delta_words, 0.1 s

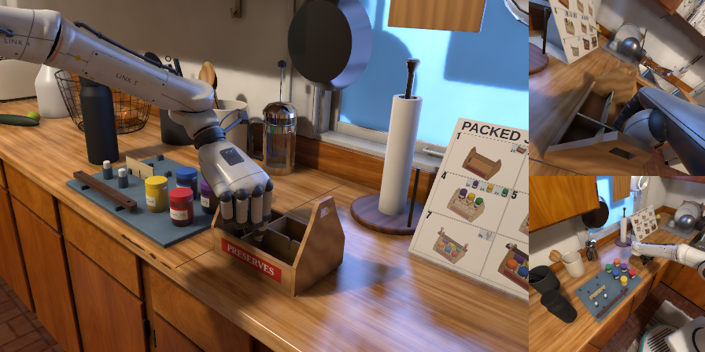R -13 443 768, 11 99 -3, 62 -9 -77, 0, tips 22 57 176, 24 75 178, 9 64 89, -14 61 79, -31 59 72. Base. Camera 495, 1 38 92, 100 -2 0

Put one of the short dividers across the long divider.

R right 0 tipaway 1 tipleft 1t501510497i502490496m500500500r500500500l501500500 B500500500
